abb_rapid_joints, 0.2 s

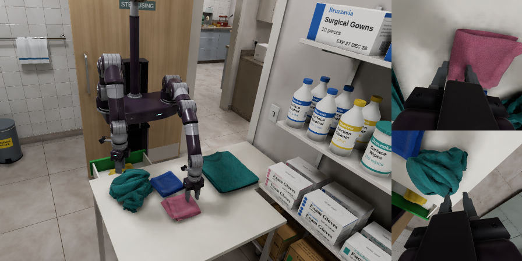R joints 9 25 32 98 0 26 -61, 421 -244 1010, -1 0 -100, 79 -62 -1, 30. L joints -13 84 5 49 0 39 9, 584 74 841, 5 -1 -100, -7 -100 0, 43. Torso joints 839. Base. Camera 1437 -533 1815, -72 49 -48, 51 85 10
T_ROB_R: MoveAbsJ [8.7,24.6,32.0,98.1,0.1,25.7,-60.6], vmax, fine, tool0;
T_ROB_R: g_MoveTo 29.7;
T_ROB_L: MoveAbsJ [-12.5,84.1,5.3,48.8,-0.5,38.8,8.7], vmax, fine, tool0;
T_ROB_L: g_MoveTo 43.1;
Set_torso [838.5];
Set_base [0.0,0.0,0.0];

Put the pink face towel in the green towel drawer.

T_ROB_L: MoveAbsJ [-12.5,83.9,5.5,49.2,-0.5,38.5,8.8], vmax, fine, tool0;
Set_base [-0.2,0.0,0.0];
